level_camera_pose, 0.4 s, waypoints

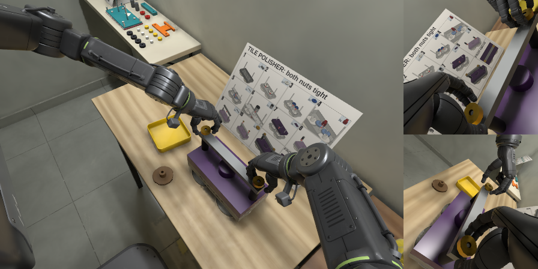R 147 552 284, -1 100 -5, -58 3 82, 36, tips 12 15 104, 20 63 105, 5 63 105, -8 35 54, -18 33 49. L 13 552 450, 2 100 2, -98 2 -21, 35, tips 13 -16 105, 20 -63 105, 5 -64 106, -8 -34 55, -18 -34 48. Base. Camera 724, 0 79 62, 100 0 0
R537638321499600495442503582036t500500500i500500500m500500500r500500500l500500500 L503638363502600502402502479035t500500500i500500500m500500500r500500500l500500500 B500500500

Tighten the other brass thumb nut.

R536637322496600497405498533035i500499500r500499501l500500501 L504638363504600503436505423036i500499500
